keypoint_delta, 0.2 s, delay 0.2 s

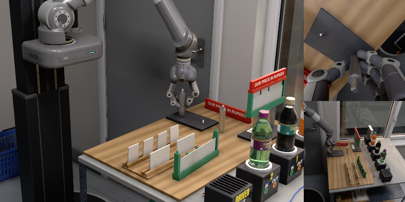R 142 777 2030, 0 100 0, -99 0 16, 20, tips 0 -22 175, 30 15 176, 0 22 178, -30 15 176. Base. Camera 865, 0 36 93, 100 -1 0

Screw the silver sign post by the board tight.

R499500500498501482502501518t500498500i500502500m500502500r500502500 B500500500
